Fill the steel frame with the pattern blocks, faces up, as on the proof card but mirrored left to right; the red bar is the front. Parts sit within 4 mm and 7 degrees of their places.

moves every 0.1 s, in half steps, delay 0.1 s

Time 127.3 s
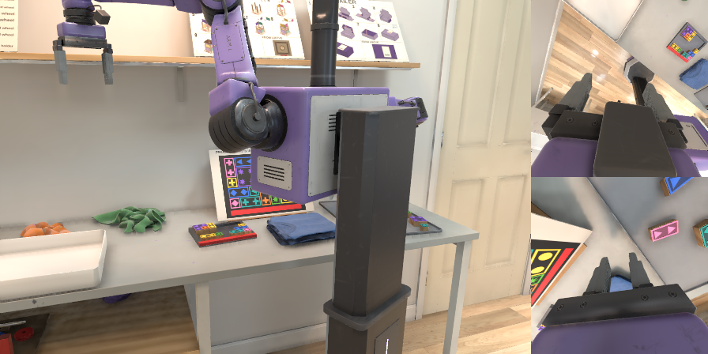C513 R566613630500600500595500470034e627522584 L393500485500600500572500570094e476456479

R628500583500532500500
R628500583502532499500e516492485
R626500585502532499500e508494493
R625498588502532499500e499498503
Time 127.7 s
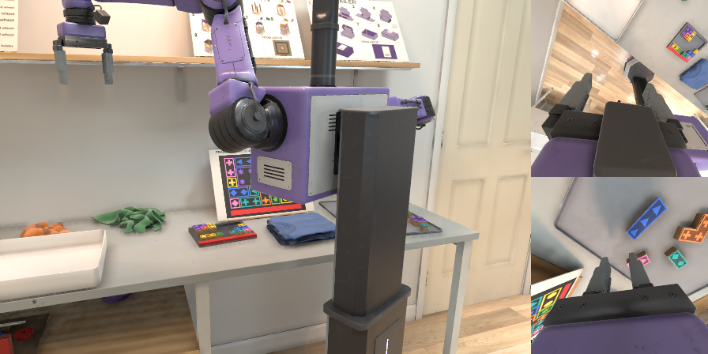C513 R586613642499600500589500454034e630521581 L393500485500600500572500570094e476456479

R623500589499532498500e492504512
R621502588500532500500e481510523
R615506584502532499500
R604512577502530499500
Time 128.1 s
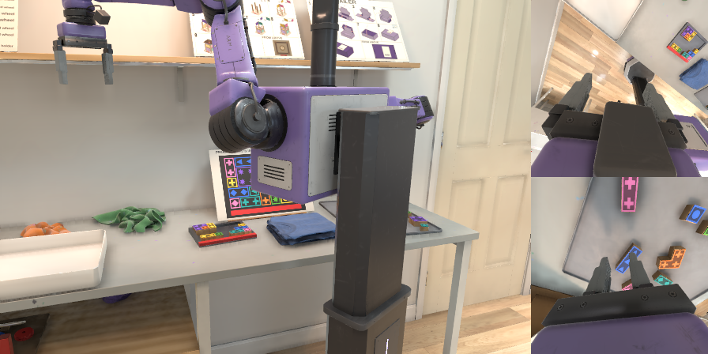C513 R605613656499600499580500440034e628522584 L393500485500600500572500570094e476456479

R589520566502526499500
R571528554501520497500
R553534541501516497500
R535534529
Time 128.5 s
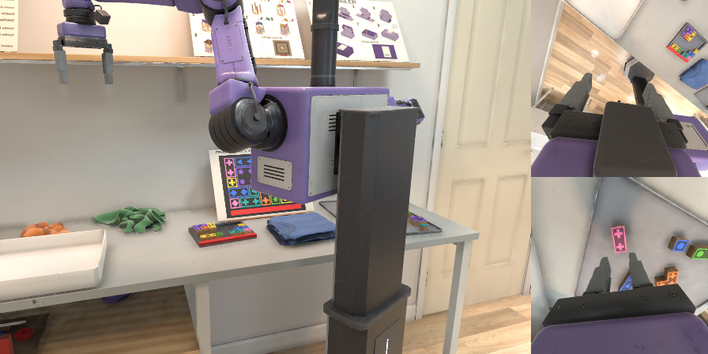C513 R618617665500600500571500430034e621525589 L393500485500600500572500570094e476456479

R523532519502508499500
R511524511
R506516504
R501508502500500500500
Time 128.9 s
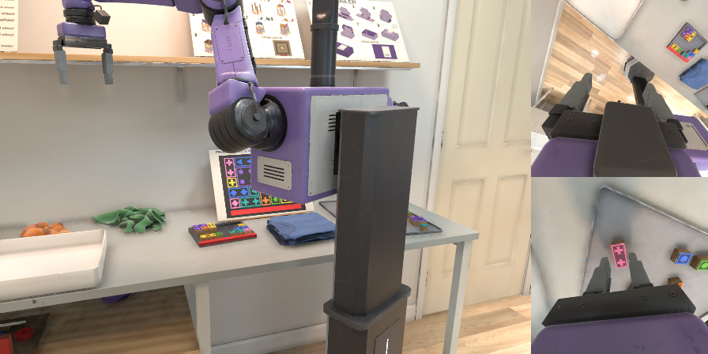C513 R620621667500600500569500428034e617528592 L393500486500600500572500570094e476456479

R500504500
hold
hold
hold
R499516498
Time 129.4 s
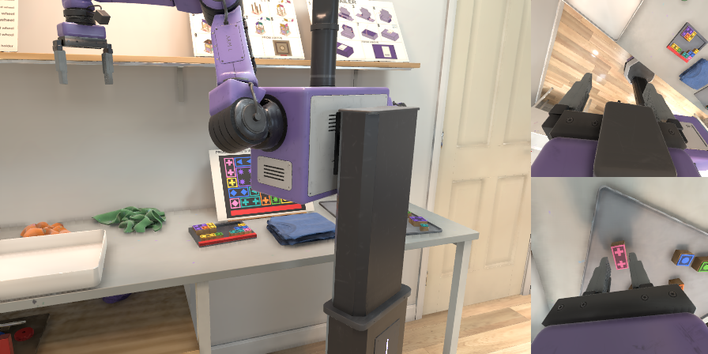C513 R620622667500600500569500428034e616528593 L393500486500600500572500570094e476456479

R500530496
R500536496
R499530498
R500518500
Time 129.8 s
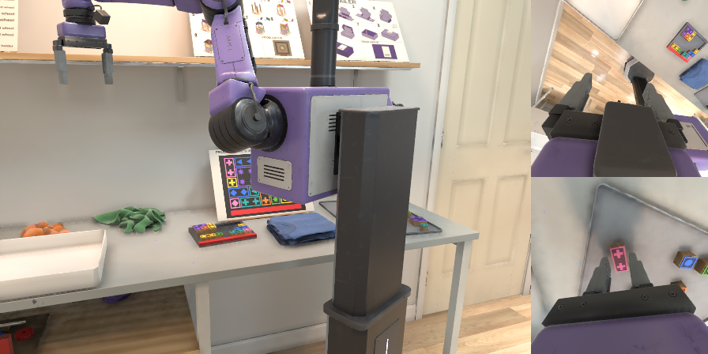C513 R620626667500600500569500428034e614530594 L393500485500600500572500570094e476456479

hold
hold
hold
R502500499500500500493
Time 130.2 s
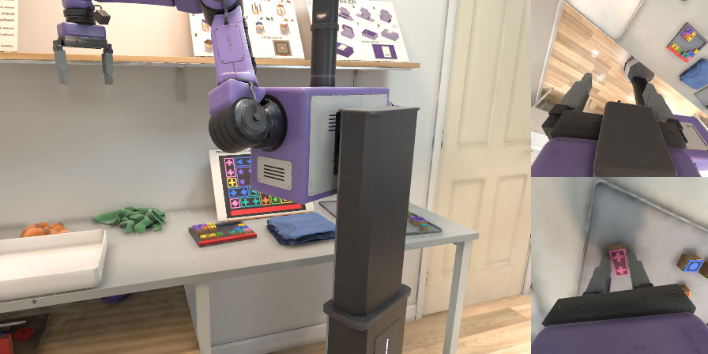C513 R620627667500600500569500428034e614531594 L393500485500600500572500570094e476456479

hold
R500500500500500500493
hold
R500496500500500500493
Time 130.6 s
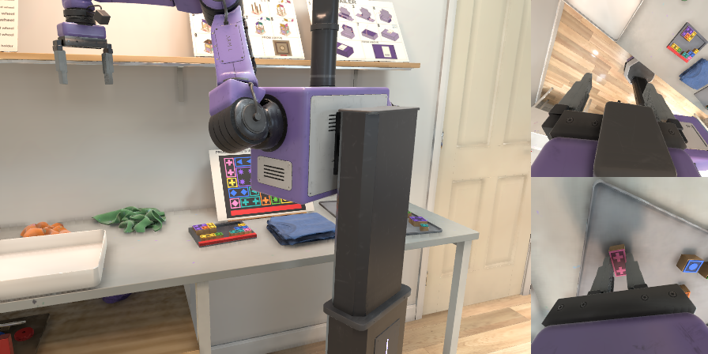C513 R620628667500600500569500428025e614531594 L393500485500600500572500570094e476456479

R500482500
R499464498500498500500
R488440492500496500504
R473424481500492500500
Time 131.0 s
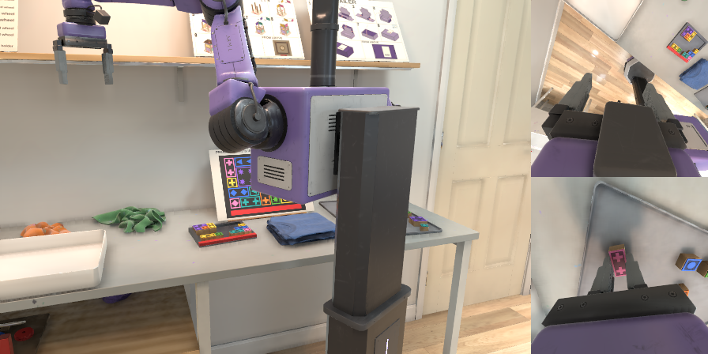C513 R620625667500600500570500428024e616529593 L393500486500600500572500570094e476456479

R447418463500486500500
R423422447500478500500
R400438432500472500500
R383454422500470500500e542476460 Le502500499
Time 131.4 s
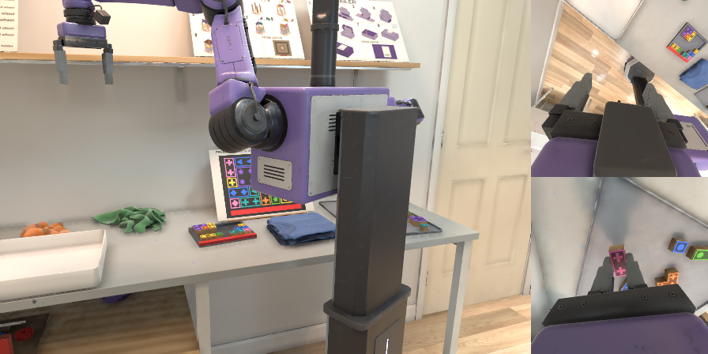C513 R612613661500600500575500434024e627523585 L393500485500600500572500570094e476456479

R374472416498468501500
R369484414498468501500
R367494415498468501500
R365498416498468501500
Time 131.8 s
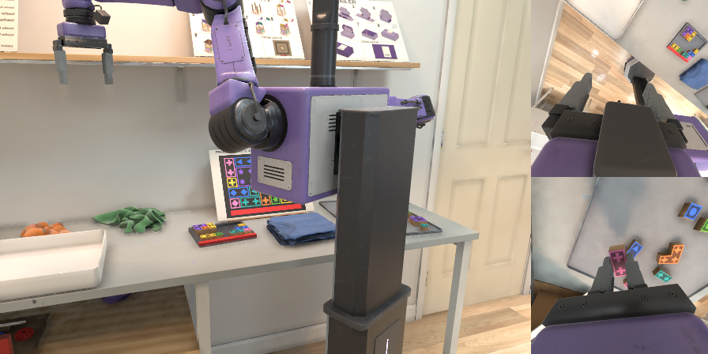C513 R593608649500600501585500447024e630520581 L393500485500600500572500570094e476456479

R366500418498468501500
R367500419498466501500
R367500419500466500500
R366500422500468500500
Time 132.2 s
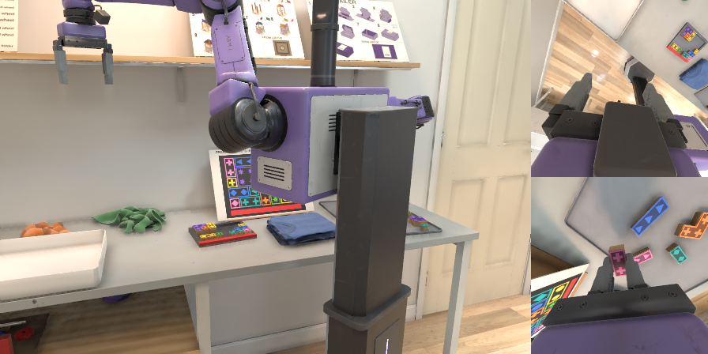C513 R572608637500600500593500463024e628522584 L393500485500600500572500570094e476456479

R366500422500468500500
R365500425498468501500
R365500425498468501500
R364500427499468503500
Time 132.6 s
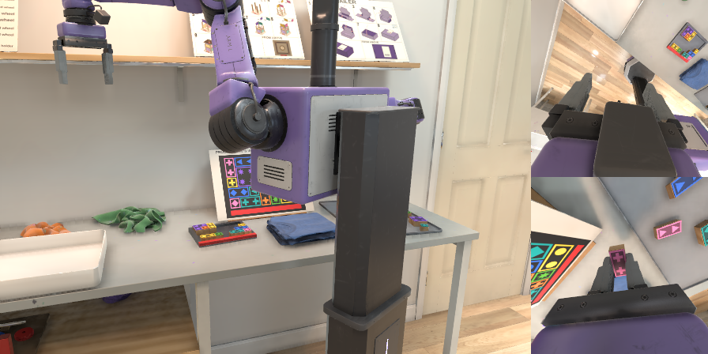C513 R551608626501600500598499479024e620524591 L393500485500600500572500570094e476456479

R364500427501468502500e419524550
R362500430501468502500e405532548
R361498431500468500500
R361498431500468500500
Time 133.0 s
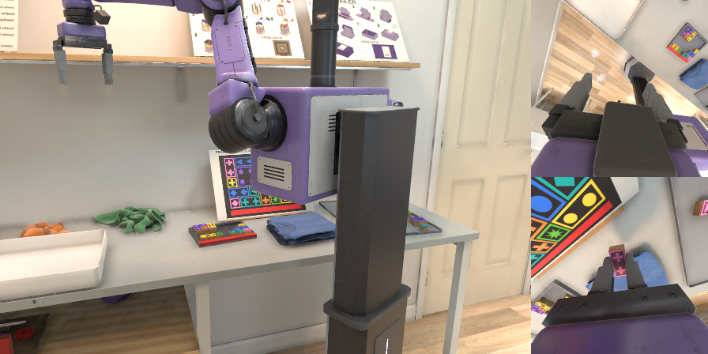C513 R530608615500600500600500497024e606528599 L393500485500600500572500570094e476456479

R361500432500468500500
R359498433501468502500
R360500435501468502500
R358500436499468503500
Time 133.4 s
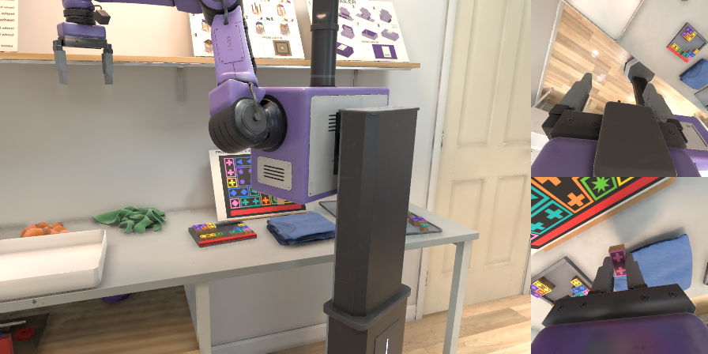C513 R508608605501600500599499514024e586532604 L393500486500600500572500570094e476456479

R364506440498468501500
R373512445500468500500
R388524452501470502500
R405534460501476502500
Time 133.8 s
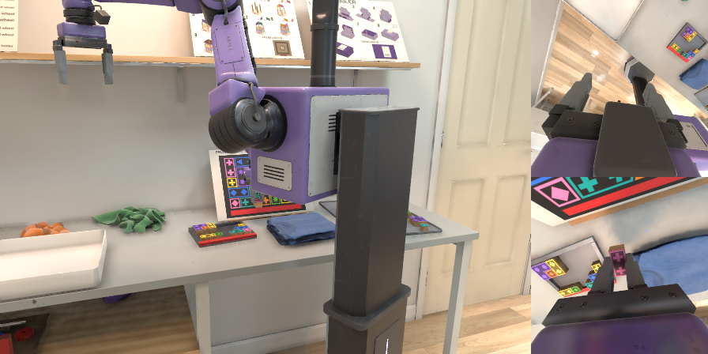C513 R487609596501600500595499531024e565534604 L393500485500600500572500570094e476456479

R427544469501482502500
R446548478501486502500
R467546487
R481538495
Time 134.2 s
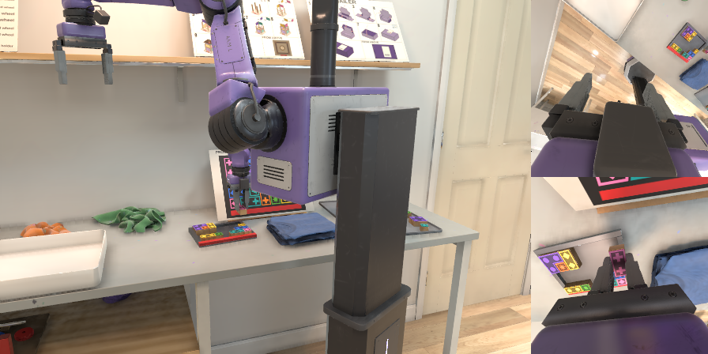C513 R475616591501600500591499541024e554538601 L393500485500600500572500570094e476456479

R492528497e490522491
R497518499
hold
hold
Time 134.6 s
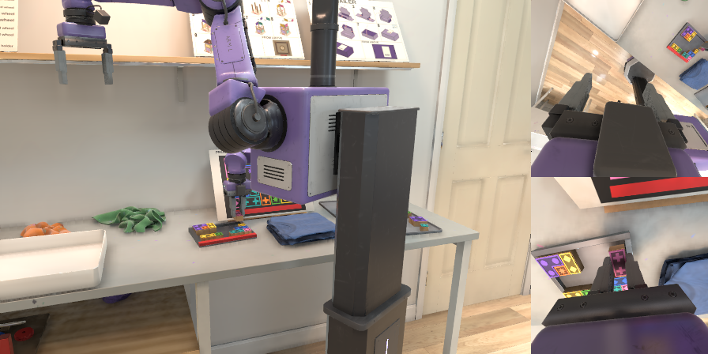C513 R473620591500600500591500542024e553540600 L393500485500600500572500570094e476456479

hold
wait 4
R500502500
R501506502
R500512500
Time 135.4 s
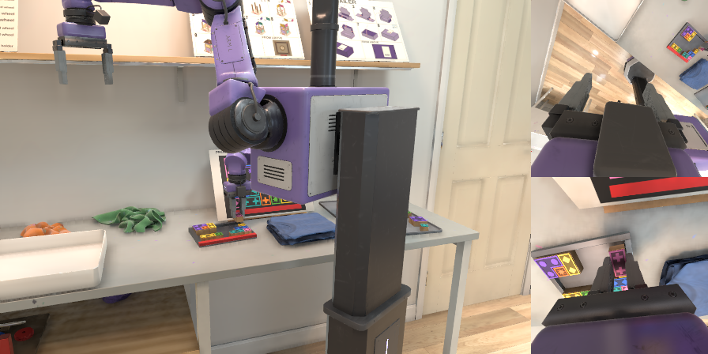C513 R473621591500600500591500542024e553541600 L393500485500600500572500570094e476456479

R500518500
R499518498
R501516497
R501516497
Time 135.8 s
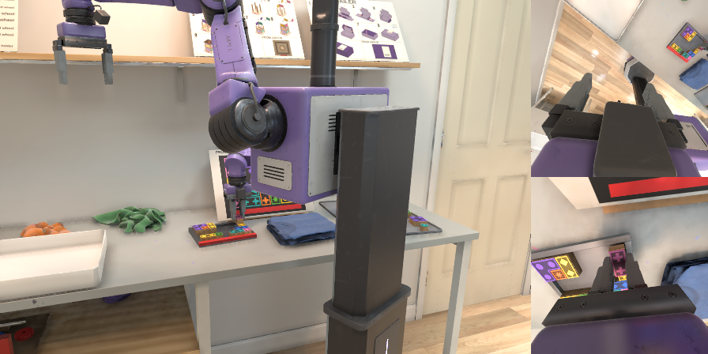C513 R473623591500600500591500542024e553542599 L393500485500600500572500570094e476456479

R502518499
R503520501
R503518503
R503514501
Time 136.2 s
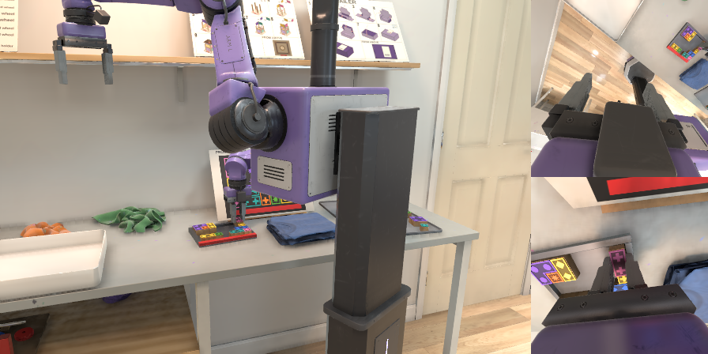C513 R474626591500600500591500542024e553543599 L393500485500600500572500570094e476456479

R501510502
hold
R500502500
hold
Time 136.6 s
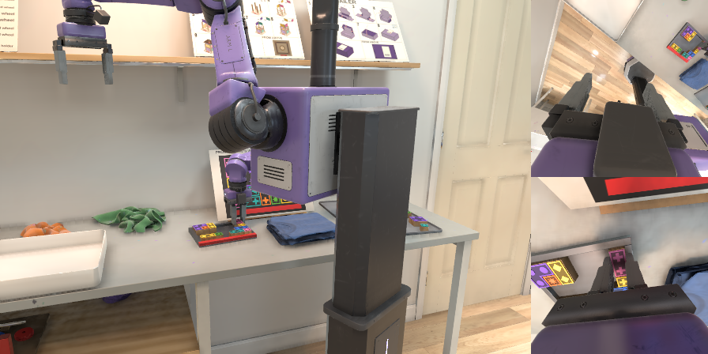C513 R474627591500600500591500542024e553544598 L393500485500600500572500570094e476456479

hold
R500500500500500500510
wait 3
R500492500
R502478499
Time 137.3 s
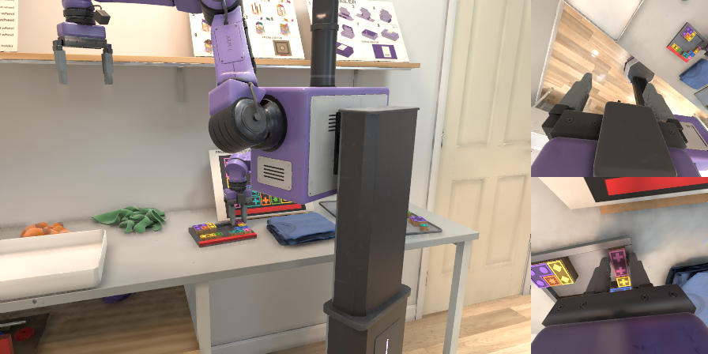C513 R474627591500600500591500542034e553544598 L393500485500600500572500570094e476456479

R512460502500498500500
R531446503500494500500
R561440506500490500500
R591442507499484498500
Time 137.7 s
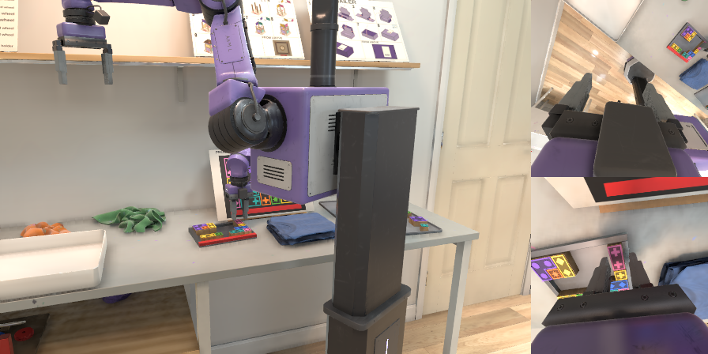C513 R476621591500600500590500543034e555541600 L393500485500600500572500570094e476456479

R618450509499480498500
R635462509499478498500
R644476510499476498500
R647486508497476499500
